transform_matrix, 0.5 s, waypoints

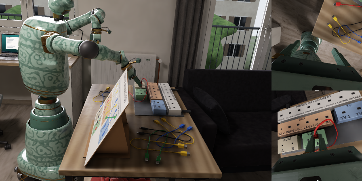R 595 -299 95, 62 -10 -78, -18 -98 -2, 14. L 345 -50 240, 0 0 -100, 0 -100 0, 110. Base. Camera 255 -1636 582, 21 91 -36, 98 -21 6
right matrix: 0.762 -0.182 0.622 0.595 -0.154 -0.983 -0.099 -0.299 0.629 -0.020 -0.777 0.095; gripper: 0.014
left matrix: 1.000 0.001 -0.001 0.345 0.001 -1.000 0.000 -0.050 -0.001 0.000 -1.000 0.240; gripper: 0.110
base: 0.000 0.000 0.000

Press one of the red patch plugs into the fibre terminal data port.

right matrix: 0.759 -0.181 0.625 0.595 -0.154 -0.983 -0.098 -0.299 0.633 -0.022 -0.774 0.079; gripper: 0.000
left matrix: 1.000 0.001 0.000 0.345 0.001 -1.000 0.003 -0.050 0.000 -0.003 -1.000 0.240
